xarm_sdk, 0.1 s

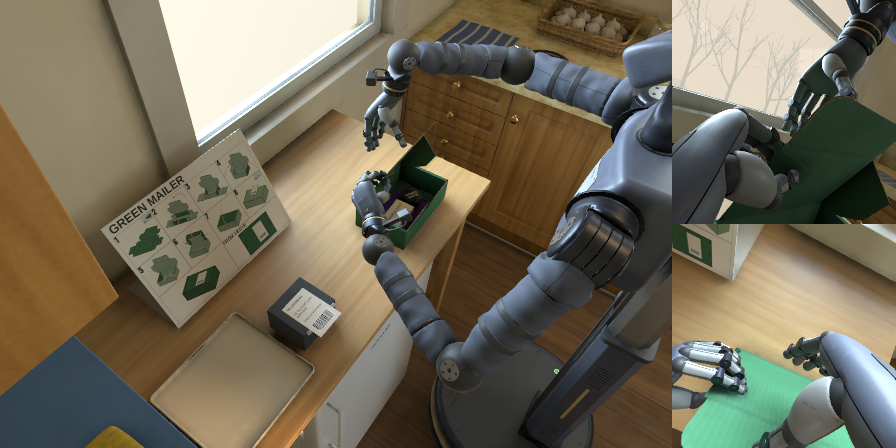R 582 18 1132, -52 27 -81, 84 -3 -54, 96, tips 15 -9 124, 21 103 125, 4 103 126, -12 103 122, -27 99 105. L 551 68 1068, 12 -96 -27, -87 3 -49, 1, tips 16 -38 123, 22 -55 125, 5 -54 124, -12 -54 119, -28 -69 109. Base. Camera 114 882 1957, 38 -53 -76, -81 -58 0
right.set_servo_cartesian([582.2, 17.7, 1131.5, -146.4, -12.0, 80.0])
right.set_gripper_position(850)
right.move_thumb(14.9, -9.1, 123.8)
right.move_index(21.1, 102.6, 124.9)
right.move_middle(4.2, 103.0, 125.6)
right.move_ring(-12.0, 102.9, 121.9)
right.move_little(-27.1, 98.9, 105.1)
left.set_servo_cartesian([550.8, 68.3, 1067.6, -118.7, -56.0, -148.5])
left.set_gripper_position(11)
left.move_thumb(16.0, -38.0, 122.6)
left.move_index(21.6, -54.6, 125.2)
left.move_middle(5.2, -54.0, 124.4)
left.move_ring(-12.4, -54.2, 119.3)
left.move_little(-28.0, -69.1, 109.2)
base.move(0.0, 0.0, 0.0)

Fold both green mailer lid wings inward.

right.set_servo_cartesian([580.4, 33.5, 1129.4, -145.7, -10.3, 81.1])
right.move_thumb(14.9, -9.4, 124.4)
right.move_middle(4.2, 103.1, 125.6)
right.move_little(-27.9, 102.2, 103.2)
left.set_servo_cartesian([551.5, 68.8, 1064.9, -119.2, -56.2, -148.3])
left.set_gripper_position(0)
left.move_thumb(16.9, -71.1, 104.6)
left.move_index(19.2, -31.9, 112.8)
left.move_middle(5.0, -41.9, 117.4)
left.move_ring(-12.4, -54.5, 119.1)
left.move_little(-26.9, -66.1, 109.2)
base.move(0.1, 0.0, 0.0)
